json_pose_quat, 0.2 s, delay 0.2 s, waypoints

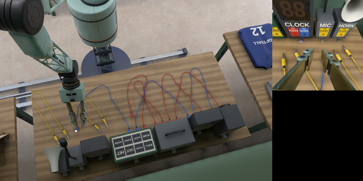R -227 -679 92, -10 -63 -77, -99 17 -1, 29. Base. Camera -7 -1043 1302, 12 37 -92, 97 -25 2
{"arm": {"position": [-0.227, -0.679, 0.092], "rotation": [0.259, 0.605, -0.719, 0.224], "gripper": 0.029}, "base": [0.000, 0.000, 0.000]}

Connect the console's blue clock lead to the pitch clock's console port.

{"arm": {"position": [-0.259, -0.668, 0.076], "rotation": [0.262, 0.602, -0.721, 0.221]}, "base": [0.000, 0.000, -0.001]}
